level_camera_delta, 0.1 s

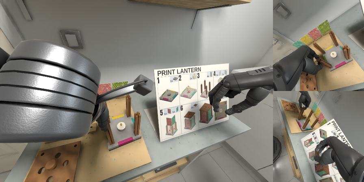R 271 191 193, 0 100 0, -82 0 57, 14, tips 15 32 125, 24 61 126, 6 61 125, -10 40 66, -22 39 60. L -88 252 170, 6 100 0, 40 -2 -92, 3, tips 16 -35 124, 16 -61 125, 7 -45 63, -10 -43 56, -22 -41 51. Base. Head -10 21. Camera 397, 2 58 82, 100 -4 0

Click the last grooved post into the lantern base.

R500500500500500500499t500500499i500500499m500500500r501500500l500499500 L506500497502500504497t504469485i506531485m500500500r500500500l501500500 B500500500
